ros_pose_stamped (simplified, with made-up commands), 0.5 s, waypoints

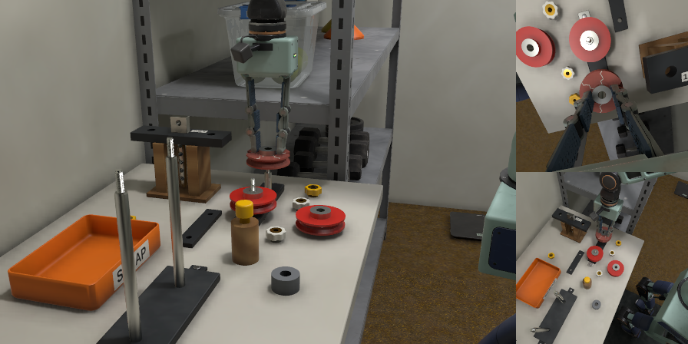R 497 -13 111, 0 0 -100, 98 22 0, 33. Base. Camera 22 854 405, 47 -82 -34, -87 -49 -1
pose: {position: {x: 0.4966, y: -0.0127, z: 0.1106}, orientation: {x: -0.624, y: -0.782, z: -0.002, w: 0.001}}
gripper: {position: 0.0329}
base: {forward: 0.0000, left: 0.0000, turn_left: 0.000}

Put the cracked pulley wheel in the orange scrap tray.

pose: {position: {x: 0.4963, y: 0.0469, z: 0.1357}, orientation: {x: -0.624, y: -0.781, z: -0.001, w: 0.002}}
gripper: {position: 0.0215}
